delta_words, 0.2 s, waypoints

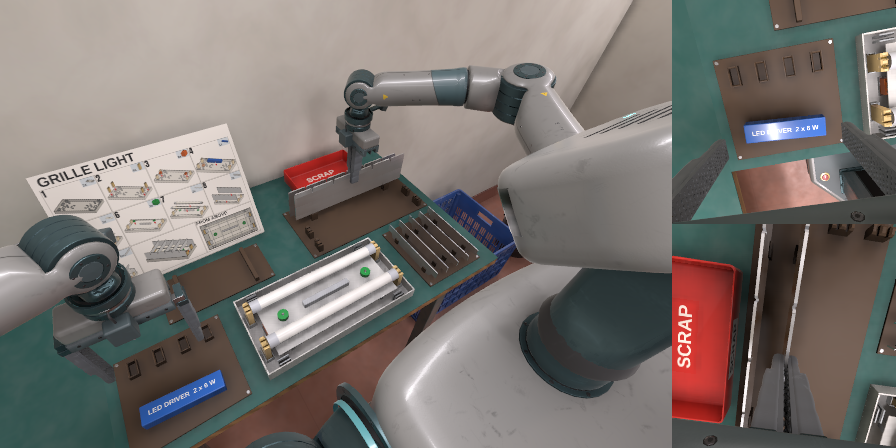R 70 630 765, 0 100 0, 53 0 -85, 3. L -278 568 232, 0 100 0, 86 0 51, 128. Base. Camera 734, 2 73 68, 100 -3 0

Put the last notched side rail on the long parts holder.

R down 12 tipaway 0 close 3 L right 0 tipaway 0 B500500500
